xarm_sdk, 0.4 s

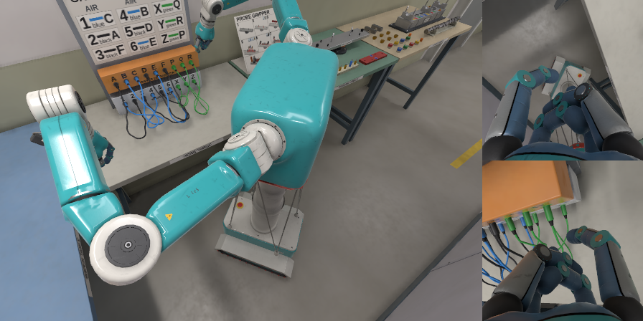R 478 -324 1079, 38 -6 -92, -91 16 -38, 0, tips 0 18 95, 15 0 123, 0 -16 67, -15 0 123. L 406 399 1116, 19 -8 -98, 92 -33 21, 0, tips 0 -18 95, 15 0 123, 0 16 67, -15 0 123. Base. Camera -59 621 1597, 20 -59 -78, -94 -34 1
right.set_servo_cartesian([477.7, -324.4, 1078.6, -157.5, 0.4, -99.5])
right.set_gripper_position(0)
right.move_thumb(0.0, 17.9, 95.3)
right.move_index(15.3, 0.0, 122.8)
right.move_middle(0.0, -16.1, 66.7)
right.move_ring(-14.8, 0.0, 122.7)
left.set_servo_cartesian([405.9, 398.6, 1115.5, 168.0, 0.5, 69.9])
left.set_gripper_position(0)
left.move_thumb(0.0, -18.1, 95.4)
left.move_index(14.9, 0.0, 123.0)
left.move_middle(0.0, 16.2, 66.6)
left.move_ring(-14.9, 0.0, 123.4)
base.move(0.0, 0.0, 0.0)

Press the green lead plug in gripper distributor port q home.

right.set_servo_cartesian([430.8, -383.0, 1108.4, -166.1, 0.8, -76.3])
right.move_thumb(0.0, 23.4, 84.5)
right.move_index(15.2, 0.0, 122.8)
right.move_middle(0.0, -16.0, 75.4)
right.move_ring(-14.7, 0.0, 122.7)
left.set_servo_cartesian([406.1, 398.4, 1115.6, 167.9, 0.5, 69.9])
left.move_thumb(0.0, -23.8, 84.8)
left.move_index(15.1, 0.0, 123.1)
left.move_middle(0.0, 16.6, 75.9)
left.move_ring(-14.8, 0.0, 123.4)
